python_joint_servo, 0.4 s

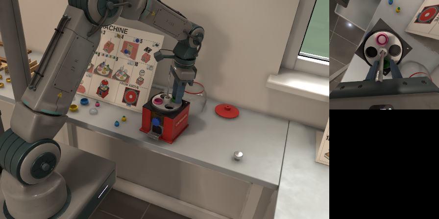R joints -74 29 -10 91 8 65 26, 251 487 132, -7 -5 -100, -59 80 0, 30. Torso joints 395. Base. Camera 535 -426 718, -28 78 -56, 92 38 7
arm.servo_j([-1.300, 0.515, -0.170, 1.589, 0.138, 1.127, 0.449])
arm.gripper.move(0.030)
torso.move(0.395)
base.move(0.000, 0.000, 0.000)

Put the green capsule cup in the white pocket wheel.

arm.servo_j([-1.296, 0.517, -0.167, 1.594, 0.140, 1.117, 0.441])
arm.gripper.move(0.040)
